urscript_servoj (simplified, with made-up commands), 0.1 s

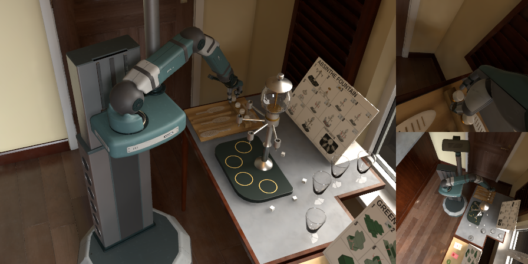R joints -105 70 75 -2 0, -134 650 51, 0 0 -100, -27 96 0, 24, tips 15 20 125, 16 74 126, 7 43 74. Torso joints 706. Base. Camera 1185 -515 1415, -60 43 -67, 56 83 4
servoj([-1.8393, 1.2234, 1.3118, -0.0372, -0.0002])
rq_move(192)
set_thumb([0.015, 0.020, 0.125])
set_index([0.016, 0.074, 0.126])
set_middle([0.007, 0.043, 0.074])
set_torso([0.706])
set_base([0.000, 0.000, 0.0000])

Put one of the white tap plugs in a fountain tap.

rq_move(215)
set_thumb([0.015, 0.026, 0.125])
set_index([0.016, 0.068, 0.126])
